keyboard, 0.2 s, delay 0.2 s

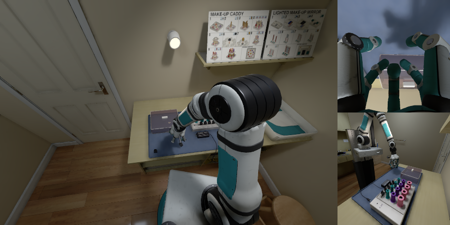R 60 750 426, -3 97 24, -70 -19 69, 45, tips 0 -49 147, 47 -15 146, 12 17 147, 12 -17 99, -17 -6 146. Base. Camera 868, 0 76 65, 100 0 0

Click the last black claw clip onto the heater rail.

> a40 f1 s25
